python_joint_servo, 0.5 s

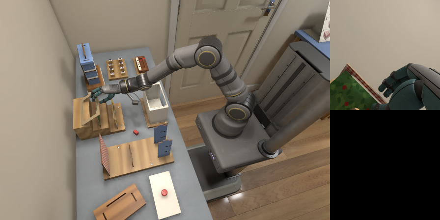R joints 42 37 12 101 133 45 -155, 623 -209 167, 72 1 -69, 69 0 72, 22, tips 12 22 104, 18 57 105, 3 57 106. Torso joints 511. Base. Camera 508 349 810, -20 -55 -81, -96 27 5
arm.servo_j([0.736, 0.640, 0.210, 1.758, 2.322, 0.789, -2.706])
arm.gripper.move(0.022)
arm.move_thumb(0.012, 0.022, 0.104)
arm.move_index(0.018, 0.057, 0.105)
arm.move_middle(0.003, 0.057, 0.106)
torso.move(0.511)
base.move(0.000, 0.000, 0.000)

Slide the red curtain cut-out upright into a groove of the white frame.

arm.servo_j([0.736, 0.640, 0.210, 1.759, 2.322, 0.789, -2.706])
arm.gripper.move(0.006)
arm.move_thumb(0.014, 0.032, 0.105)
arm.move_index(0.019, 0.050, 0.104)
arm.move_middle(0.003, 0.049, 0.105)
